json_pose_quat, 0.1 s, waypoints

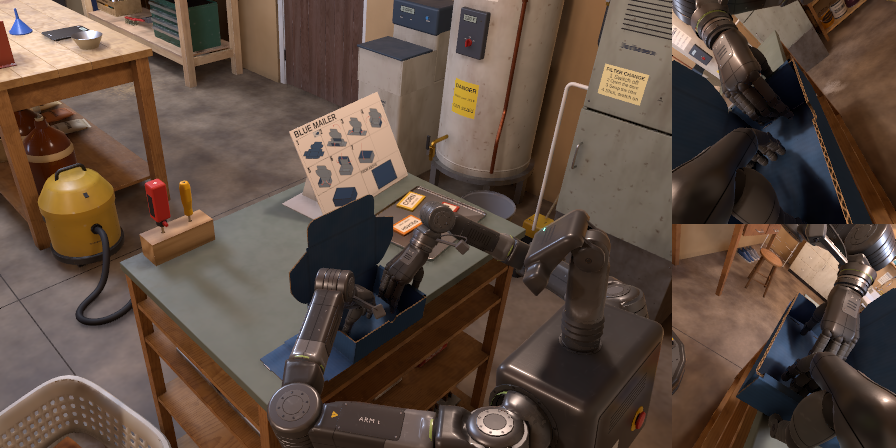R 500 -111 888, -1 0 -100, 8 100 0, 38, tips 16 29 123, 20 93 127, 4 71 125, -12 79 122, -28 90 109. L 528 32 877, 11 1 -99, -20 98 -1, 84, tips 14 3 125, 21 -96 125, 4 -96 125, -13 -96 122, -28 -97 106. Base. Camera -187 827 1874, 59 -59 -55, -70 -71 2
{"right": {"position": [0.500, -0.111, 0.888], "rotation": [0.004, -0.042, -0.999, 0.000], "gripper": 0.038, "thumb": [0.016, 0.029, 0.123], "index": [0.020, 0.093, 0.127], "middle": [0.004, 0.071, 0.125], "ring": [-0.012, 0.079, 0.122], "little": [-0.028, 0.090, 0.109]}, "left": {"position": [0.528, 0.032, 0.877], "rotation": [0.054, -0.100, 0.994, 0.001], "gripper": 0.084, "thumb": [0.014, 0.003, 0.125], "index": [0.021, -0.096, 0.125], "middle": [0.004, -0.096, 0.125], "ring": [-0.013, -0.096, 0.122], "little": [-0.028, -0.097, 0.106]}, "base": [0.000, 0.000, 0.000]}

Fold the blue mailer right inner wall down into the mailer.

{"right": {"position": [0.502, -0.111, 0.887], "rotation": [0.004, -0.042, -0.999, -0.002], "gripper": 0.020, "thumb": [0.016, 0.034, 0.122], "index": [0.020, 0.090, 0.127], "middle": [0.004, 0.067, 0.124], "ring": [-0.012, 0.080, 0.122]}, "left": {"position": [0.531, 0.031, 0.874], "rotation": [0.050, -0.099, 0.994, 0.006], "gripper": 0.082, "thumb": [0.015, 0.000, 0.125], "index": [0.021, -0.094, 0.126], "ring": [-0.013, -0.097, 0.122], "little": [-0.028, -0.097, 0.107]}}
